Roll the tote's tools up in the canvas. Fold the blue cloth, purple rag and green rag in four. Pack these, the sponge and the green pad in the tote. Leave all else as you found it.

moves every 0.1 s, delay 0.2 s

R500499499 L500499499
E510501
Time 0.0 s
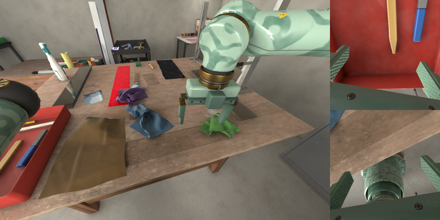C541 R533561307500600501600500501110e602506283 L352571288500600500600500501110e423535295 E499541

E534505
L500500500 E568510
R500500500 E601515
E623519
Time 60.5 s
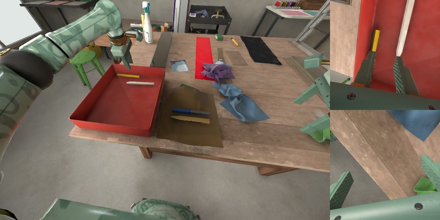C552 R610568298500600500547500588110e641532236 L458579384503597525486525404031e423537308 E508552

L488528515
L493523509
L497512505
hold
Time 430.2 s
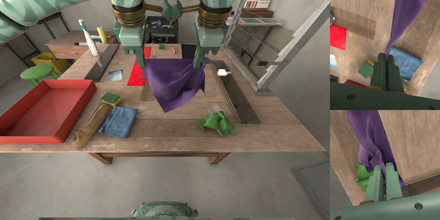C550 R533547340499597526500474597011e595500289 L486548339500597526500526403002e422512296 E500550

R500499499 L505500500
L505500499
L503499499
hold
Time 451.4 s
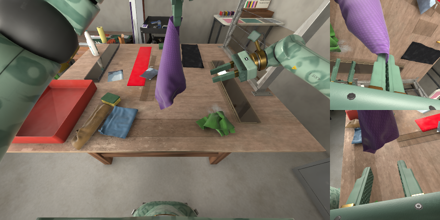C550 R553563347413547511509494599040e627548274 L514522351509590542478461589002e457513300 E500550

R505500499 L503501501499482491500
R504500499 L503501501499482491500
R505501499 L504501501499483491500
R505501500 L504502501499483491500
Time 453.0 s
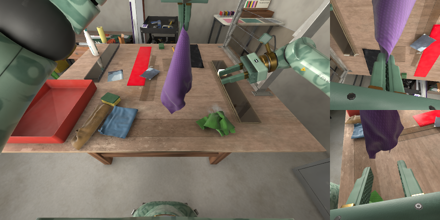C550 R563564347413547511509494599040e628549271 L521525354514588545403504524002e457511299 E500550

R505501498 L505502501499483490500
R505501497 L504503501498483490500
R506502497500500499500 L505504502497483490500
R507503496500500497500 L506504502498484489500
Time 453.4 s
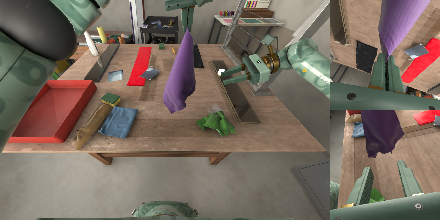C550 R566565346413547511509494599040e629551270 L523527355516587546402520496002e457512299 E500550

R508504495500500493500 L507504502498484489500
R509504493500500490500 L507505503497485488500
R509505491500500489500 L508506503497485487500
R510506489499500489500 L509507503497485487500
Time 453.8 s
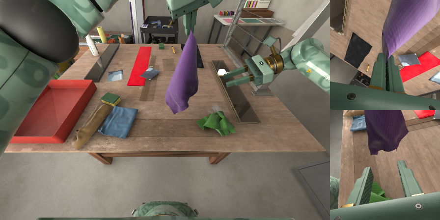C550 R568567345416553511509494599040e630550269 L525529356518586547409532476002e458512299 E500550

R509505489500500490500 L508507503498485488500
R509505489500500490500 L508507503497485488500
R509506489499500489500 L508506503497485487500
R509505489499500489500 L509506502497485487500
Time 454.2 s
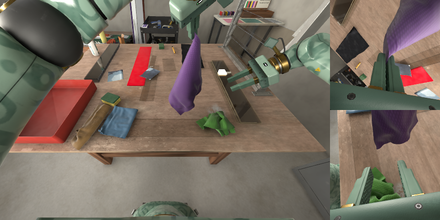C550 R572569341425565511508493599040e632548266 L529532358523585548423546456002e458514300 E500550

R507504491500500491500 L507505502498488490500
R505503493500500494500 L505504501499491493500
R503501496500500497500 L502501500500495496500
hold
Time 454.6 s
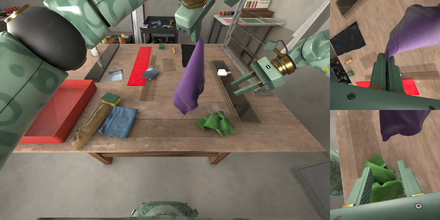C550 R576572337435575511508492599040e634545264 L532535359527583550441555441002e459517300 E500550

L499499500
hold
hold
hold
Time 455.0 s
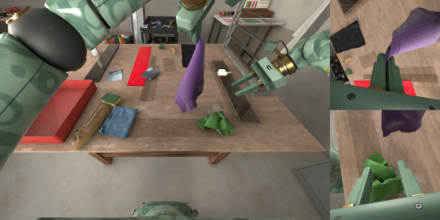C550 R576572336436576511508492599040e634545263 L532535359527582551444556439002e458517300 E500550

hold
hold
hold
hold
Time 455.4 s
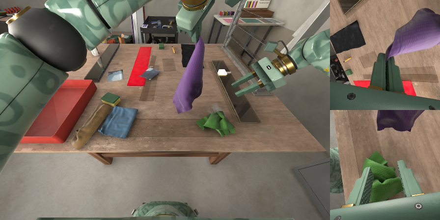C550 R576572336436576511508492599040e634545263 L532535359527582551444556439002e458517300 E500550

hold
hold
hold
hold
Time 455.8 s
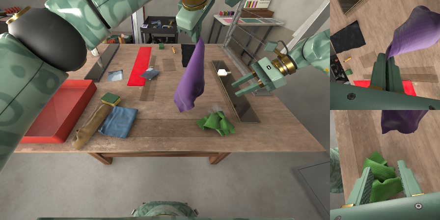C550 R576572336436576511508492599040e634545263 L532535359527582551444556439002e458517300 E500550

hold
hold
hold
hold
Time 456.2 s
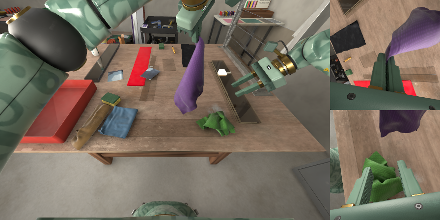C550 R576572336436576511508492599040e634545263 L532535359527582551444556439002e458517300 E500550

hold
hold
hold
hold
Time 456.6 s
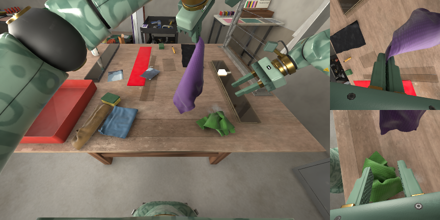C550 R576572336436576511508492599040e634545263 L532535359527582551444556439002e458517300 E500550

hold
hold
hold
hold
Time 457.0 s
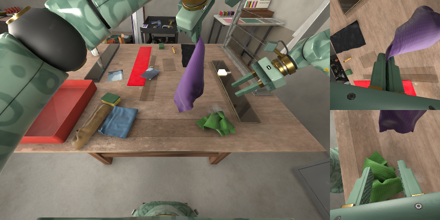C550 R576572336436576511508492599040e634545263 L532535359527582551444556439002e458517300 E500550

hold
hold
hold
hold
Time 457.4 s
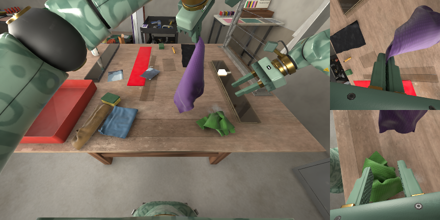C550 R576572336436576511508492599040e634545263 L532535359527582551444556439002e458517300 E500550

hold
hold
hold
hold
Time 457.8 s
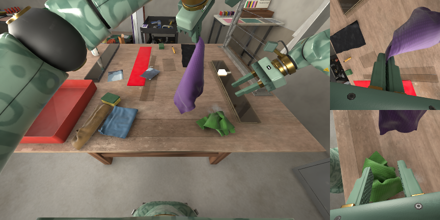C550 R576572336436576511508492599040e634545263 L532535359527582551444556439002e458517300 E500550

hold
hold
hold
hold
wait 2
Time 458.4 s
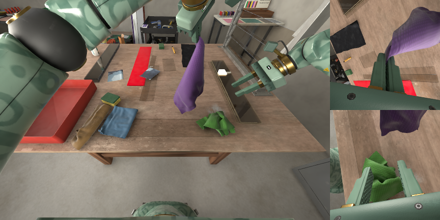C550 R576572336436576511508492599040e634545263 L532535359527582551444556439002e458517300 E500550

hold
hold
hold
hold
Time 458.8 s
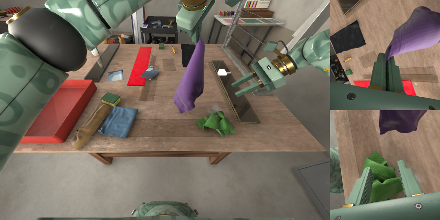C550 R576572336436576511508492599040e634545263 L532535359527582551444556439002e458517300 E500550

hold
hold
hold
L503501505501500498500
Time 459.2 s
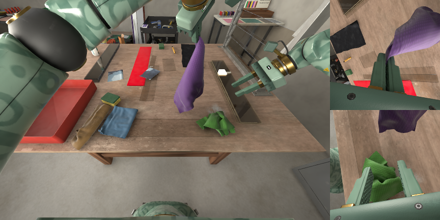C550 R576572336436576511508492599040e634545263 L532535359527582551444556439002e458517300 E500550

L507502512502500497500
L512504520503501495500
L515504525505501494500
L516504528506501493500
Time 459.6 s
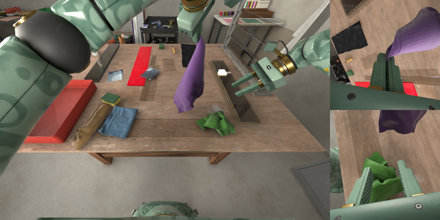C550 R576572336436576511508492599040e634545263 L534536363529581552445558440002e460518300 E500550

L516505528506500493500
L515509526506500493500
L512513522507501494500
L505520510505501496500
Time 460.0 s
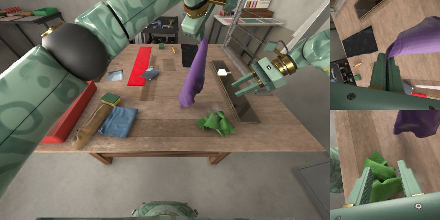C550 R576572336436576511508492599040e634545263 L541539374537574556450567444002e467521299 E500550

L497524498
L490523488
L485519481
L482516477499499501500e465510507
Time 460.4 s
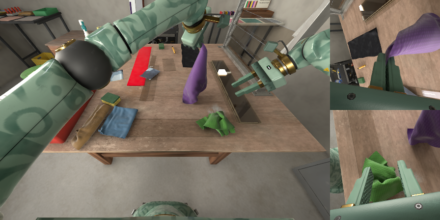C550 R576572336436576511508492599040e634545263 L542547377540569560453572449002e466528301 E500550

L481513476
L481511476499499502500
L480511475
L481511475499499502500
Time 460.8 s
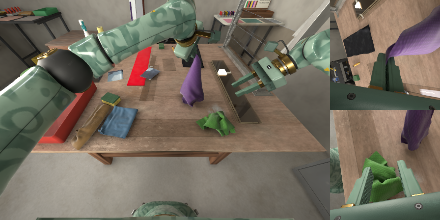C550 R576572336436576511508492599040e634545263 L535554368539570560453571448002e452533304 E500550

L481512476
L481514477
L481515478499500501500
L482517479499499502500
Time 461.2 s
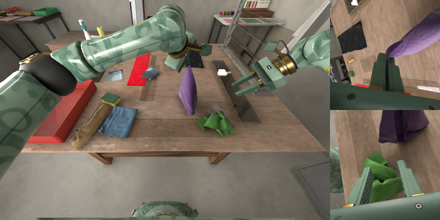C550 R576572336436576511508492599040e634545263 L527559358537571560452570447002e441536304 E500550

L484519479
L484520480
L484520481500500501500
L484521481
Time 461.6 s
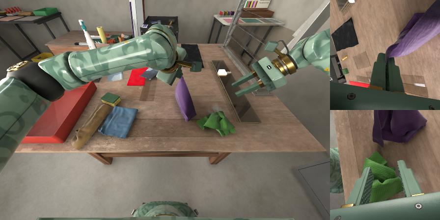C550 R576572336436576511508492599040e634545263 L520567349535572560452569446002e432539303 E500550

L485521480500499502500
L484521480
L484521481499499501500
L484520481
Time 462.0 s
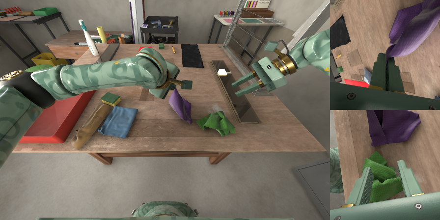C550 R576572336436576511508492599040e634545263 L512576340533572561451568446002e423545300 E500550

L485520481499499501500
L488517484
L492512489500500501500
L495506494
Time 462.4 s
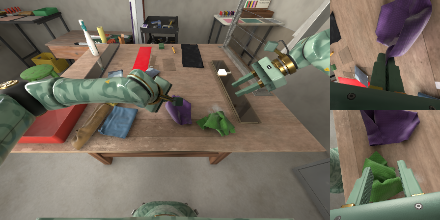C550 R576572336436576511508492599040e634545263 L507584334532573560451567445002e418548298 E500550

hold
hold
hold
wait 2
R495503499500499497500 L497503494498500502500
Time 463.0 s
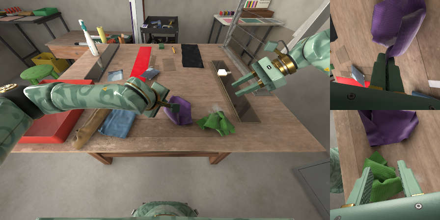C550 R576572336436576511508492599040e634545263 L505586332532573560450567445002e416550297 E500550

R490507498499499494497 L494507489496500504500
R484511497499499491500 L490512483493500505500
R481513496499499489500 L487515478491501507500
R479515496499499488500 L486516475490501508500
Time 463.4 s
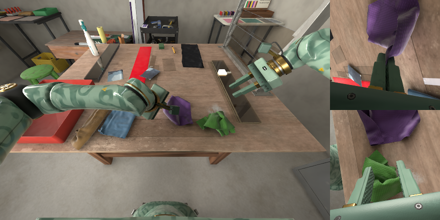C550 R574574336440579510506493600037e633545265 L503588329529576557448563443002e416550297 E500550

R479514497499499487500 L485516476490501508500
R479515497499499487500 L485516475490500508500
R478515496498499487497 L486516475490500508500
R479516495498499488500 L487514475490499507500
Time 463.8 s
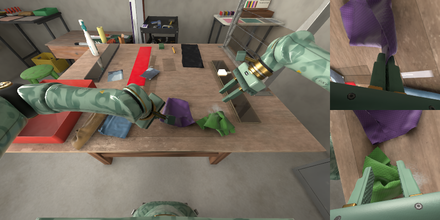C550 R565580335455589507504494600037e630545270 L498595319522586546441549436002e414549296 E500550

R479516495499499489497 L488512476490497506500
R479517495499499491500 L488509477490495505500
R479518495498500491500 L489508477490495505500
R480518495498500491500 L489508477490494504500
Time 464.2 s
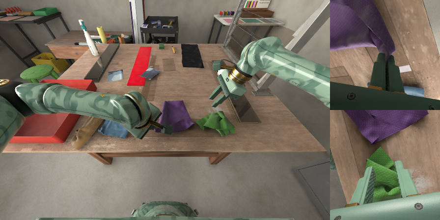C550 R556587333470595505501496600033e623545278 L492601309512593534440534428002e414547296 E500550

R480518495499500491500 L490507477491493504500
R479518495499499491500 L490507477491493504500
R480517495499499492497 L490507477491494504500
R484514496499500493500 L491505481492495503500
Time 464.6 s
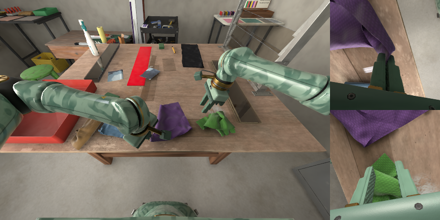C550 R548595331483598502501498600033e616546285 L488604299504597522445521419002e414545297 E500550

R488510497499500495500 L494503486494497503500
R494505498 L497501493497498502500
hold
R500500499500500500500
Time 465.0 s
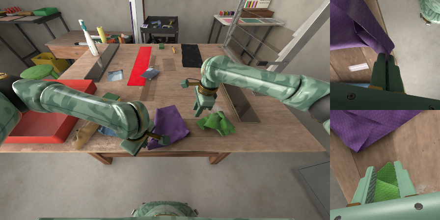C550 R541601330492600500500500600030e607547291 L485606292499599512450510414002e415543297 E500550

R500499500
hold
hold
L500500499
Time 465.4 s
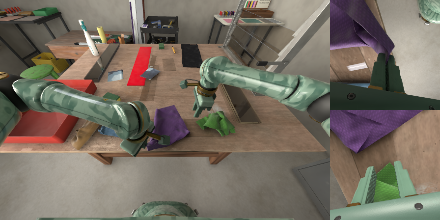C550 R541601330492600500500500600030e607547291 L485606292499599512450510414002e415543297 E500550

hold
L500501499
hold
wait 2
R498501498500497499500
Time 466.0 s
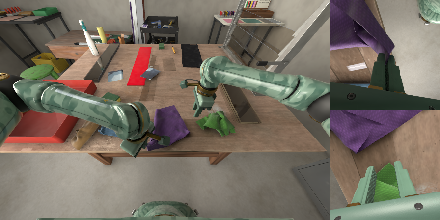C550 R541601330492600500500500600030e607547291 L485606292499599512450510414002e415543297 E500550

R495503495500493499500
R492506493499488498500
R490508492499485498497
R489508491499483498500
R489508490500483498500
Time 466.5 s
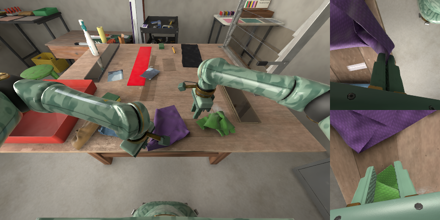C550 R539602329493600499491500600030e605548292 L485606292499599512450510414002e415543297 E500550

R490509490500483497500
R490509491499483497500
R490508492499484497500
R489508492499484498500
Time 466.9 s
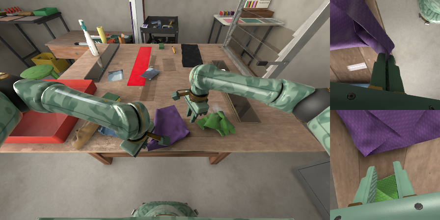C550 R535607325498600497464502593027e600551295 L485606292499599512450510414002e415543298 E500550

R490511491500486498500
R491514492500490499500
R494514495500495499500
R496512497
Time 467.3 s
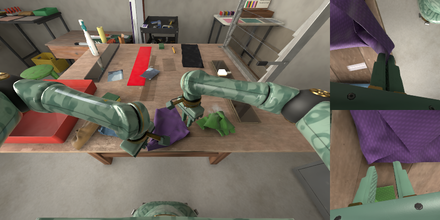C550 R530611321503600496445505584027e595555296 L485606292499599512450510414002e415543297 E500550

R498507498
R499502499
hold
hold
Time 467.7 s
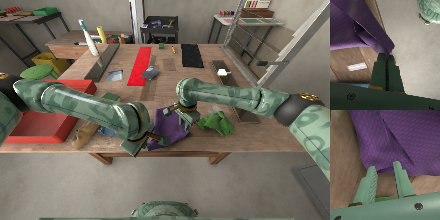C550 R529615320503600496443505582027e594557296 L485606292499599512450510414002e415543297 E500550

R499501500
R498503501
R496505501
R495506502
R495506501
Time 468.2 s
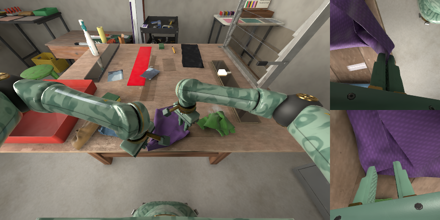C550 R528616321503600496443505582027e593557296 L485606292499599512450510414002e415543297 E500550

R497504501
hold
R499500500
hold
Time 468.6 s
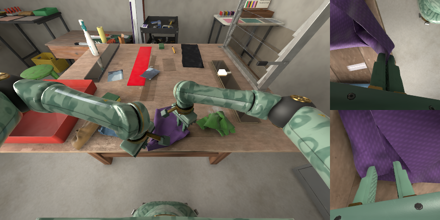C550 R527618322503600496443506582027e591559296 L485606292499599512450510414002e415543297 E500550

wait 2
R500501500
R500502500
R500503499
R500503499
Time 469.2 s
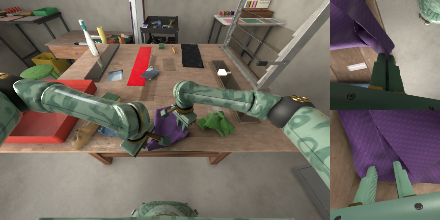C550 R526619322503600496443505582027e591559296 L485606292499599512450510414002e415543297 E500550

R500503499
R500503500
R500503500
R500499499
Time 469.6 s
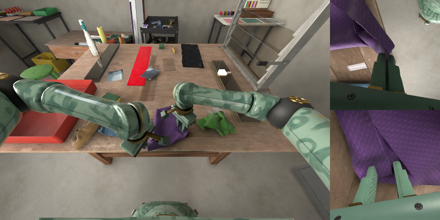C550 R526620322503600496443505582027e591560296 L485606292499599512450510414002e415543297 E500550

hold
hold
hold
hold
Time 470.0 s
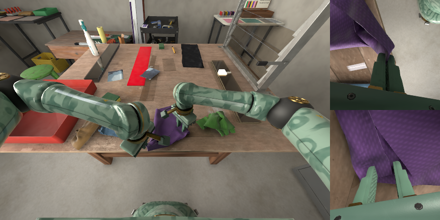C550 R526620322503600496443505582027e591560296 L485606292499599512450510414002e415543297 E500550

R500500500
hold
hold
R501501499
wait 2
R500501500
R500501500500500500494
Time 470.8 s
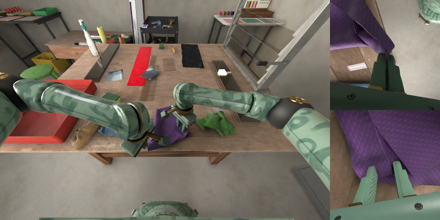C550 R526620322503600496443505582027e591560296 L485606292499599512450510414002e415543298 E500550

R499501501
R499501501500500500496
R499501502
R499501502500500500495
